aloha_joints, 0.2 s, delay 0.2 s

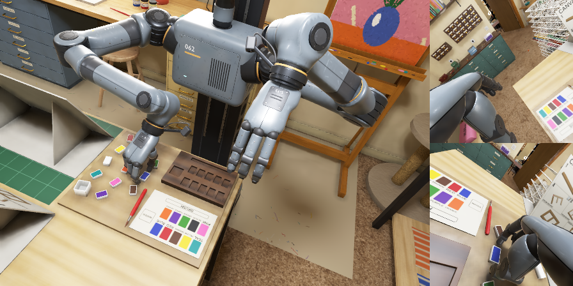R joints 75 46 -68 113 -131 92 -88, 489 -10 28, 0 0 -100, 98 -20 0, 22, tips 16 20 124, 26 73 125, 6 44 75, -13 40 67. L joints 67 84 -24 115 86 -96 46, 538 279 344, 0 0 -100, -100 0 0, 96, tips 17 13 122, 29 -106 123, 6 -107 125, -18 -107 121. Torso joints 568. Camera 949 338 742, -68 -21 -70, -42 90 14
[1.175, 1.467, -0.425, 2.002, 1.494, -1.684, 0.802, 1.00, 0.017, 0.013, 0.122, 0.029, -0.106, 0.123, 0.006, -0.107, 0.125, -0.018, -0.107, 0.121, 1.311, 0.807, -1.191, 1.978, -2.285, 1.613, -1.543, 0.23, 0.016, 0.020, 0.124, 0.026, 0.073, 0.125, 0.006, 0.044, 0.075, -0.013, 0.040, 0.067, 0.568]

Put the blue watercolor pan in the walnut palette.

[1.175, 1.467, -0.425, 2.002, 1.494, -1.684, 0.802, 1.00, 0.017, 0.013, 0.122, 0.029, -0.106, 0.123, 0.006, -0.107, 0.125, -0.018, -0.107, 0.121, 1.311, 0.808, -1.190, 1.978, -2.285, 1.612, -1.544, 0.13, 0.017, 0.027, 0.124, 0.025, 0.067, 0.125, 0.006, 0.044, 0.074, -0.013, 0.040, 0.067, 0.568]
